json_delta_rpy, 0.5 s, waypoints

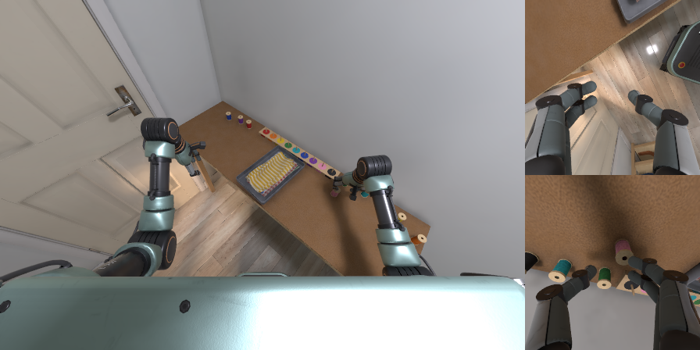R 496 -354 79, 24 -8 -97, 31 95 0, 44, tips 0 -31 145, 12 30 147, -12 30 147. L 545 263 173, 22 -6 -97, -95 -25 -20, 44, tips 0 31 146, 12 -30 146, -12 -30 147. Base. Head 0 56. Camera 125 0 732, 56 0 -83, 0 -100 0

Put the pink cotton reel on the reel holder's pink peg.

{"right": {"position": {"x": 7.3, "y": 18.7, "z": -8.3}, "rotation": {"roll": 0.0, "pitch": -0.1, "yaw": 0.2}, "thumb": {"thumb_x": 0.0, "thumb_y": -0.1, "thumb_z": 0.0}, "index": {"index_x": 0.0, "index_y": 0.2, "index_z": 0.0}, "middle": {"middle_x": 0.0, "middle_y": 0.2, "middle_z": 0.0}}, "left": {"position": {"x": -0.1, "y": -0.2, "z": 0.1}, "rotation": {"roll": -0.1, "pitch": 0.3, "yaw": 0.4}, "thumb": {"thumb_x": 0.0, "thumb_y": 0.5, "thumb_z": 0.0}, "index": {"index_x": 0.0, "index_y": -0.2, "index_z": 0.0}, "middle": {"middle_x": 0.0, "middle_y": -0.2, "middle_z": 0.0}}, "base": {"forward": 0.1, "left": 0.0, "turn_left": 0.0}}
